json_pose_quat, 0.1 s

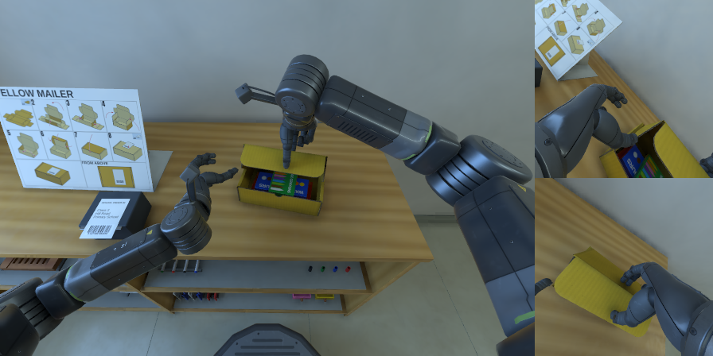R 503 -53 183, -18 4 -98, 96 -19 -19, 61, tips 15 10 124, 24 85 126, 7 85 126, -10 40 66, -22 39 59. L 506 119 144, 76 -57 -31, -59 -81 4, 63, tips 15 -8 124, 24 -86 125, 6 -86 125, -10 -39 65, -22 -40 59. Base. Head 0 47. Camera 88 0 571, 66 0 -75, 0 -100 0
{"right": {"position": [0.503, -0.053, 0.183], "rotation": [0.073, -0.770, -0.631, 0.058], "gripper": 0.061, "thumb": [0.015, 0.010, 0.124], "index": [0.024, 0.085, 0.126], "middle": [0.007, 0.085, 0.126], "ring": [-0.010, 0.040, 0.066], "little": [-0.022, 0.039, 0.059]}, "left": {"position": [0.506, 0.119, 0.144], "rotation": [0.199, 0.773, -0.236, 0.555], "gripper": 0.063, "thumb": [0.015, -0.008, 0.124], "index": [0.024, -0.086, 0.125], "middle": [0.006, -0.086, 0.125], "ring": [-0.010, -0.039, 0.065], "little": [-0.022, -0.040, 0.059]}, "base": [0.000, 0.000, 0.000], "head": [0.000, 0.820]}

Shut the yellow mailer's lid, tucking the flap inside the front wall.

{"right": {"position": [0.500, -0.052, 0.181], "rotation": [0.068, -0.776, -0.625, 0.051], "gripper": 0.060, "thumb": [0.015, 0.009, 0.125], "index": [0.024, 0.085, 0.125], "middle": [0.006, 0.085, 0.126], "little": [-0.021, 0.039, 0.058]}, "left": {"position": [0.521, 0.143, 0.146], "rotation": [0.191, 0.770, -0.282, 0.539], "gripper": 0.064, "thumb": [0.015, -0.007, 0.124], "index": [0.023, -0.086, 0.125], "ring": [-0.010, -0.040, 0.065]}}
